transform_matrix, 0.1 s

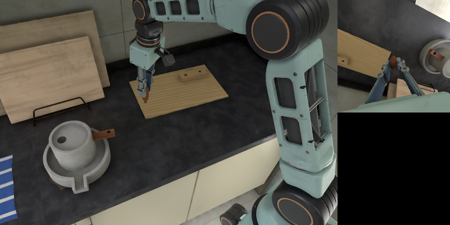R 564 2 179, 8 3 -100, -33 94 0, 22. Base. Camera 58 394 771, 47 -47 -74, -68 -74 4
matrix: -0.939 -0.335 0.078 0.564 -0.333 0.942 0.027 0.002 -0.083 0.000 -0.997 0.179; gripper: 0.022
base: 0.000 0.000 0.000

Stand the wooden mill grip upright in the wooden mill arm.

matrix: -0.939 -0.336 0.075 0.554 -0.334 0.942 0.033 0.068 -0.081 0.006 -0.997 0.190; gripper: 0.011
